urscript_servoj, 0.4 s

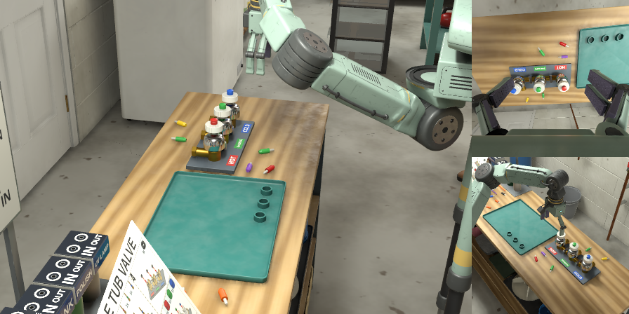R joints -42 117 70 98 -120 -104 -69, 656 -115 272, 0 1 -100, -6 100 1, 120. Torso joints 560. Camera 205 1430 869, 28 -84 -47, -95 -32 1
servoj([-0.7248, 2.0399, 1.2149, 1.7103, -2.1013, -1.8237, -1.2023])
rq_move(1)
set_torso([0.560])

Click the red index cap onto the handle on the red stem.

halt
